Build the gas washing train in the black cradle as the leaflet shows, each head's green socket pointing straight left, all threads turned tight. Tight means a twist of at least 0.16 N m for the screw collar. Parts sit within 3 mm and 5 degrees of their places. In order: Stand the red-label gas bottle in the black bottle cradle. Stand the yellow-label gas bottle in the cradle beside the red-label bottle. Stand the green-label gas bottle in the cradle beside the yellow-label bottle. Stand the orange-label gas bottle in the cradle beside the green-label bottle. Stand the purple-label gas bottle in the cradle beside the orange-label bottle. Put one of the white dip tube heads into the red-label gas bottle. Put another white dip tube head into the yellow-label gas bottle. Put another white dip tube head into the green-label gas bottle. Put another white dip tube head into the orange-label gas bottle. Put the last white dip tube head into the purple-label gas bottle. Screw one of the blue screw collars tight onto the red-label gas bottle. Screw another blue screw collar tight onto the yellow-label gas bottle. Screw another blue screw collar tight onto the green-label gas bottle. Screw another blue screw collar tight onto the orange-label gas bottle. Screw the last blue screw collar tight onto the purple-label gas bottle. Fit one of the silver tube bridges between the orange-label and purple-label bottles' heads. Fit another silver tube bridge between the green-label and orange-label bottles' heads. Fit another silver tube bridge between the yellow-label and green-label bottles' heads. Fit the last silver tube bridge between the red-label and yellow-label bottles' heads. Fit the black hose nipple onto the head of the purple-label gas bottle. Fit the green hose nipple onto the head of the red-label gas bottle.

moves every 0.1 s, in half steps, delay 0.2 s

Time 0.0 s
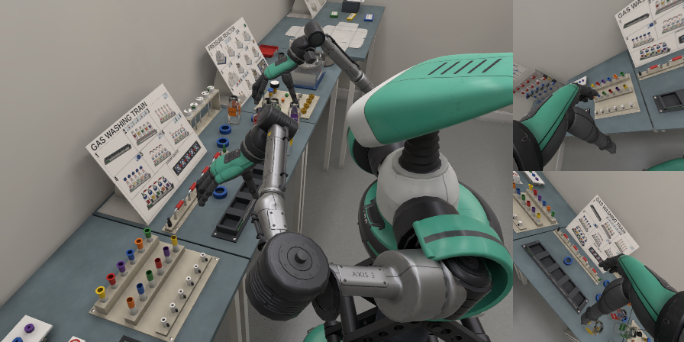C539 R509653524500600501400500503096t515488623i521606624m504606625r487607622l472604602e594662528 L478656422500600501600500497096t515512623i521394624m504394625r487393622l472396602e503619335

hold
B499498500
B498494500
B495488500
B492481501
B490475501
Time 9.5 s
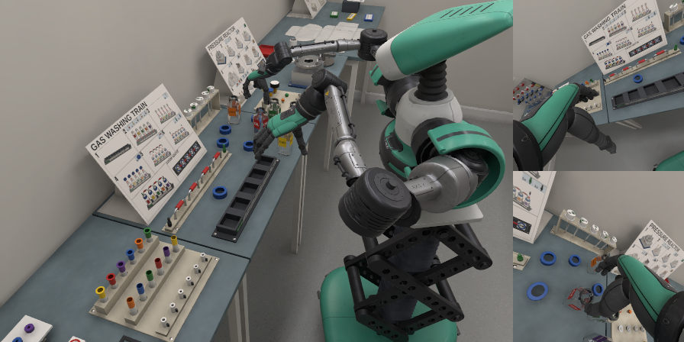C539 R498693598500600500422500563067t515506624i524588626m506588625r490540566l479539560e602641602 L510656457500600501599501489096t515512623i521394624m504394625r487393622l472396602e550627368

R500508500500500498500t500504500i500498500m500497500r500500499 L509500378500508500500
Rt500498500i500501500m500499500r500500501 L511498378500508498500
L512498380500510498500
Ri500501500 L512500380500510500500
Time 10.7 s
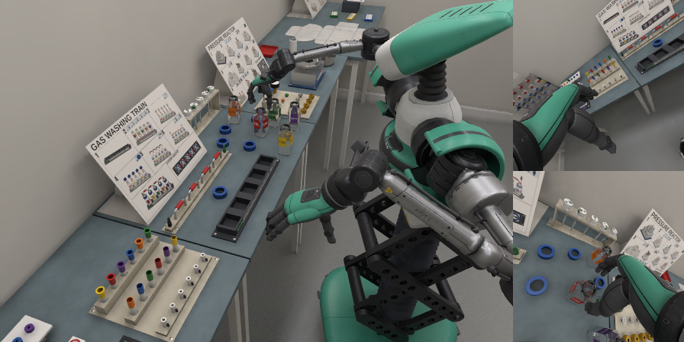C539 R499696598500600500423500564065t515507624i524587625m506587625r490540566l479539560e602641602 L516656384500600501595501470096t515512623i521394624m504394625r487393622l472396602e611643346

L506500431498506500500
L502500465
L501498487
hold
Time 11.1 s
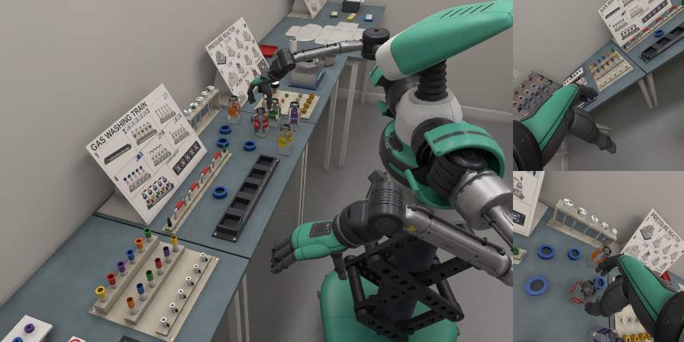C539 R499696598500600500423500564065t515507624i524587625m506587625r490540566l479539560e602641602 L518656366500600500594500465096t515512623i521394624m504394625r487393622l472396602e615644346

hold
hold
R500520500502502500500t500505500i500495500m500495500
R498542500t500508500i500496500m500496500l500500499
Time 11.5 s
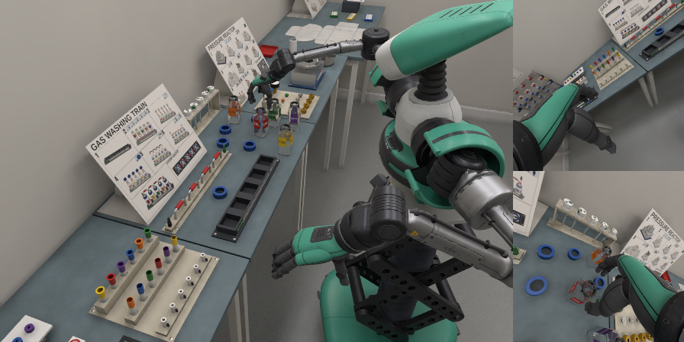C539 R499696598500600500423500564065t515507624i524587625m506587625r490540566l479539560e602641602 L518656366500600500594500465096t515512623i521394624m504394625r487393622l472396602e615644346

R498564499502502500500t500502500i500498500m500498500l499500500
R498570499500502502500t500503500i500498500m500498500
R500564500t500511499i499493500m500493499r500501498l500501499
R500546502t500503500i500498500m500498500r500501500l501500500
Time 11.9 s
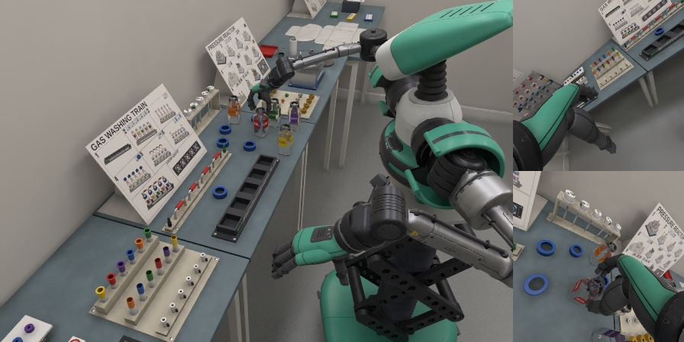C539 R499707598500600501424500565057t515512624i524583625m506583625r490540566l478539559e599643602 L518656366500600500594500465096t515512623i521394624m504394625r487393622l472396602e615644346

R500524500t500498500r500500501
Rt500494500i500503500m500503500
R500502500t500496500
Rt500503500i500497500m500497500
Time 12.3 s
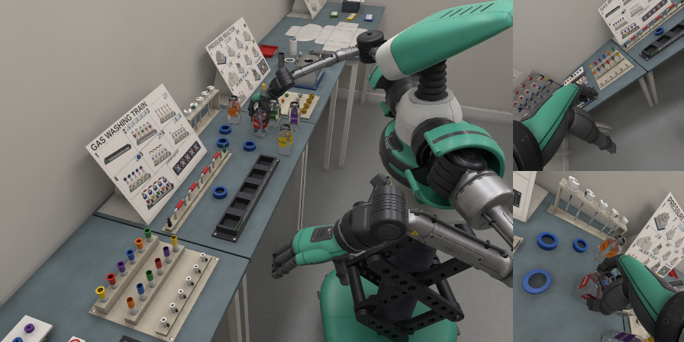C539 R499714598500600501424499565053t515513624i524581625m506581625r490540566l479539559e598644602 L518656366500600500594500465096t515512623i521394624m504394625r487393622l472396602e615644346

Rt500506500i500495500m500495500
hold
Rt500504500i500495500m500501500
Rt500505500i500498500m500498500
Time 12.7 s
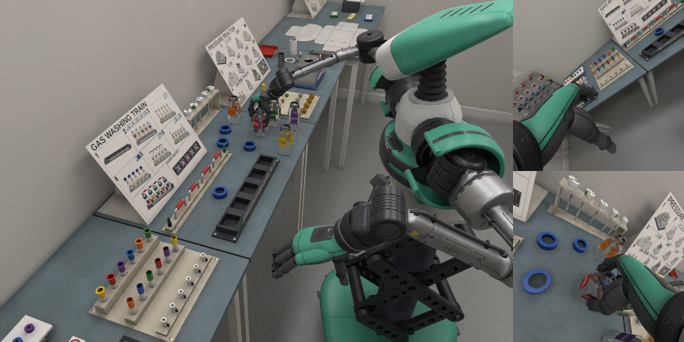C539 R499714598500600501424499565048t515516624i523578625m506579625r490540566l479539559e598644602 L518656366500600500594500465096t515512623i521394624m504394625r487393622l472396602e615644346

Rt501516497i499493499m500492498r500500498l500501498
Rt502527494i499488498m500487497r500500497l501500497
Rt502528493i499486498m500487497
Rt502529492i499484497m499485496r500500497l501500497
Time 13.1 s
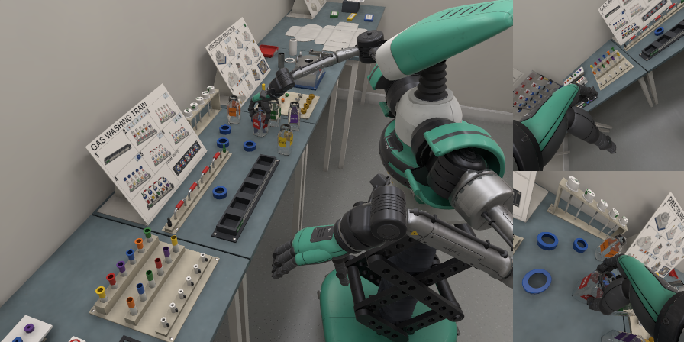C539 R499714598500600501424499565045t515518624i523578625m506578625r490540565l479539558e598644602 L518656366500600500594500465096t515512623i521394624m504394625r487393622l472396602e615644346

Rr500500497
Rl500500498
Rr500500497l500500498
hold
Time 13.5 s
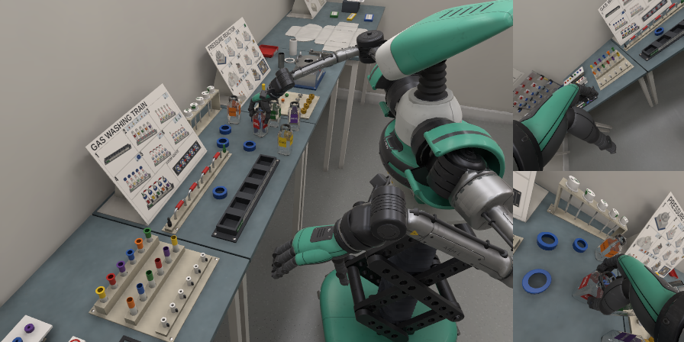C539 R499714598500600501424499565044t515518624i524577625m506578625r490540561l479539554e598644602 L518656366500600500594500465096t515512623i521394624m504394625r487393622l472396602e615644346

Rr500501497l500501498
R500484498
R499458496500498500500
R495444472500496500500r500501498l500501499
R485454432500494500500
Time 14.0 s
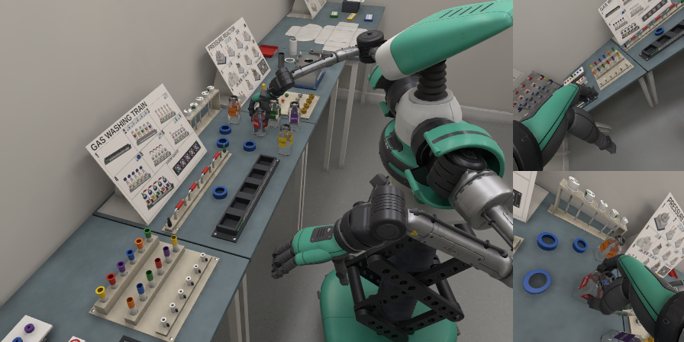C539 R499711598500600501424499565044t515518624i524577625m506578625r490540558l479540553e599643602 L518656366500600500594500465096t515512623i521394624m504394625r487393622l472396602e615644346

R479476396500492500500
R475488383500490500500r499501499l500501499
R475492383500492500500
R475494383500492498500e426522483
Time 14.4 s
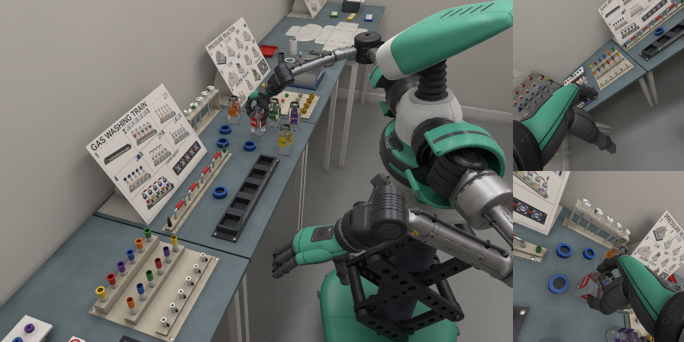C539 R495704580500600501421499561044t515518624i524577625m506578625r490541556l478541551e593646601 L518656366500600500594500465096t515512623i521394624m504394625r487393622l472396602e615644346

R475494381500492500500
R475492381500490500500
R477494380500490500500 L500500500
R477492382500492500500
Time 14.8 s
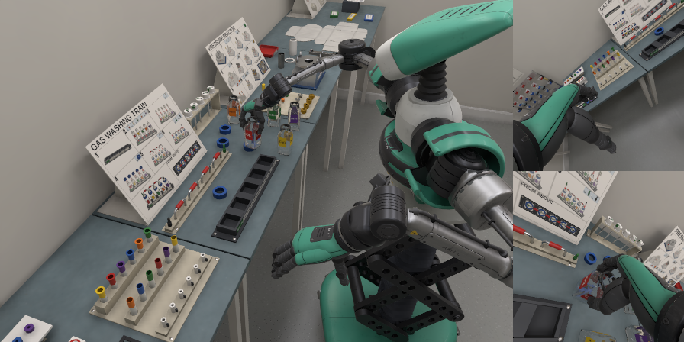C539 R490703557500600501417499556044t515518624i524577625m506578625r490542556l478542551e577651597 L518656366500600500594500465096t515512623i521394624m504394625r487393622l472396602e615644346

R475492383498492500500
R475492383498492500500
R477494382500492500500e418514436
R477494382500490500500
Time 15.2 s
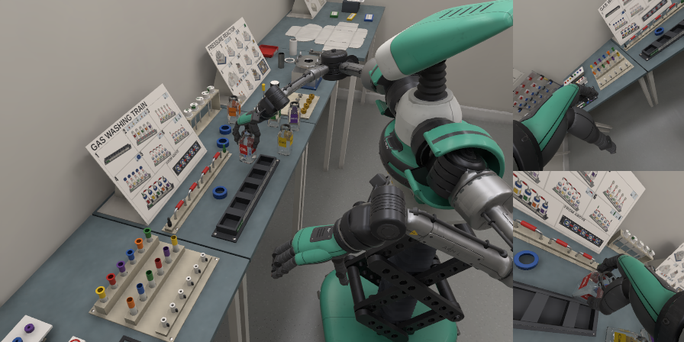C539 R486702533500600500414499551044t515518624i524577625m506578625r490542556l478542551e561656587 L518656366500600500594500465096t515512623i521394624m504394625r487393622l472396602e615644346

R475492383500490500500
R477492382498492500500
R477492382498492500500e437504412
R477492382500492500500e443498409
